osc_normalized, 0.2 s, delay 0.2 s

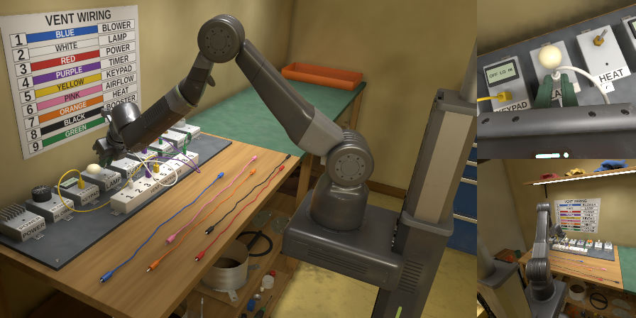R 774 102 99, 56 -16 -82, -27 -96 1, 12. Base. Camera -54 988 695, 35 -83 -43, -90 -42 7

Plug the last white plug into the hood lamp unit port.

[0.000, 0.000, 0.000, 0.000, 0.000, 0.000, 0.99, 0.000, 0.000, 0.000]
